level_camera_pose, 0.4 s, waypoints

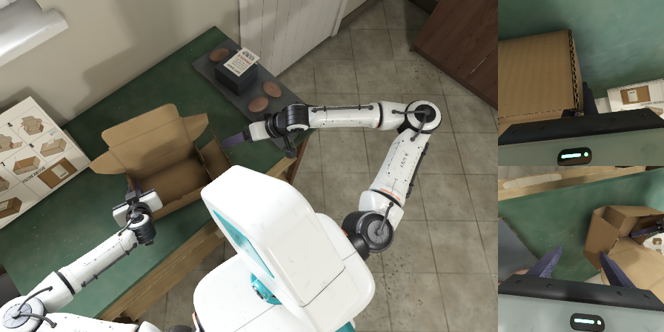R -27 947 488, -60 78 14, -75 -50 -43, 95. L -365 1020 361, -37 64 68, -88 0 -47, 9. Base. Camera 1052, 1 92 39, 100 -1 0
R493737372440578514425450457095 L409755340463564568412500453009 B500500500

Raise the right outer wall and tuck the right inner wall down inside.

R486740371424565506438431464095 L409755340463564567412500452008
